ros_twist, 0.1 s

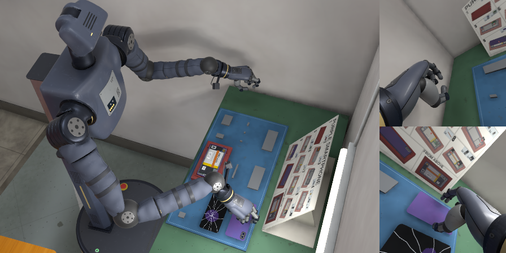R 635 -166 50, 0 0 -100, 99 -12 0, 68, tips 15 5 124, 24 88 125, 6 88 125, -10 40 66, -22 39 60. L 566 386 148, 43 13 -89, -88 -18 -44, 8, tips 17 -30 106, 18 -64 108, 6 -43 74, -10 -40 66, -21 -39 60. Camera 719 -955 1548, -20 60 -78, 96 26 -5

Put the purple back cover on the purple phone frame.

right_twist: {linear: {x: 0.000, y: 0.000, z: 0.000}, angular: {x: 0.00, y: 0.00, z: 0.00}}
right_gripper: {position: 0.068}
right_thumb: {thumb_x: 0.000, thumb_y: 0.000, thumb_z: 0.000}
right_index: {index_x: 0.000, index_y: 0.000, index_z: 0.000}
right_middle: {middle_x: 0.000, middle_y: 0.000, middle_z: 0.000}
right_ring: {ring_x: 0.000, ring_y: 0.000, ring_z: 0.000}
right_little: {little_x: 0.000, little_y: 0.000, little_z: 0.000}
left_twist: {linear: {x: 0.001, y: 0.015, z: 0.006}, angular: {x: -0.02, y: 0.01, z: 0.04}}
left_gripper: {position: 0.008}
left_thumb: {thumb_x: 0.000, thumb_y: 0.000, thumb_z: 0.000}
left_index: {index_x: 0.000, index_y: 0.000, index_z: 0.000}
left_middle: {middle_x: 0.000, middle_y: 0.000, middle_z: 0.000}
left_ring: {ring_x: 0.000, ring_y: 0.000, ring_z: 0.000}
left_little: {little_x: 0.000, little_y: 0.000, little_z: 0.000}
